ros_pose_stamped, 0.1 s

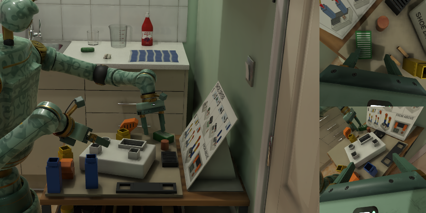R 501 -305 205, 41 71 -57, 86 -50 0, 110. L 640 134 57, 22 -27 -94, -77 -63 0, 70. Base. Camera 868 -1566 794, -11 93 -35, 99 13 2
right_pose: {position: {x: 0.5005, y: -0.3055, z: 0.2048}, orientation: {x: -0.769, y: -0.441, z: -0.400, w: 0.230}}
right_gripper: {position: 0.1100}
left_pose: {position: {x: 0.6398, y: 0.1340, z: 0.0568}, orientation: {x: 0.889, y: -0.422, z: 0.160, w: 0.075}}
left_gripper: {position: 0.0700}
base: {forward: 0.0000, left: 0.0000, turn_left: 0.000}

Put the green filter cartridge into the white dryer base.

right_pose: {position: {x: 0.5007, y: -0.3055, z: 0.2050}, orientation: {x: -0.769, y: -0.441, z: -0.400, w: 0.230}}
left_pose: {position: {x: 0.6537, y: 0.1359, z: 0.0603}, orientation: {x: 0.892, y: -0.416, z: 0.160, w: 0.074}}
base: {forward: 0.0000, left: -0.0001, turn_left: 0.000}
